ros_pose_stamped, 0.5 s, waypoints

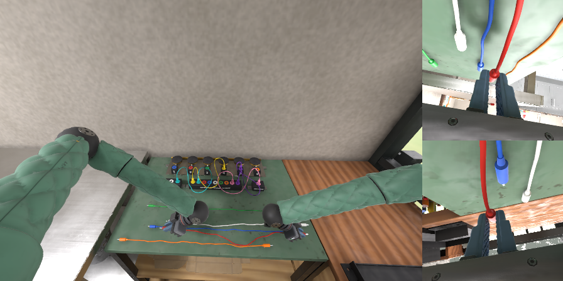R 513 -394 50, 0 -74 -67, 100 0 1, 11. L 520 220 49, 1 74 -67, -100 1 0, 11. Base. Camera 153 -1 814, 81 3 -58, 3 -100 0
right_pose: {position: {x: 0.5135, y: -0.3938, z: 0.0500}, orientation: {x: 0.648, y: 0.645, z: -0.284, w: 0.288}}
right_gripper: {position: 0.0109}
left_pose: {position: {x: 0.5196, y: 0.2202, z: 0.0492}, orientation: {x: -0.642, y: 0.650, z: 0.285, w: 0.290}}
left_gripper: {position: 0.0109}
base: {forward: 0.0000, left: 0.0000, turn_left: 0.000}

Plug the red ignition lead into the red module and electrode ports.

right_pose: {position: {x: 0.5283, y: -0.1976, z: 0.1013}, orientation: {x: 0.792, y: 0.551, z: -0.136, w: 0.226}}
right_gripper: {position: 0.0000}
left_pose: {position: {x: 0.5352, y: 0.2306, z: 0.0999}, orientation: {x: -0.702, y: 0.674, z: 0.153, w: 0.173}}
left_gripper: {position: 0.0000}
base: {forward: -0.0001, left: 0.0000, turn_left: -0.001}
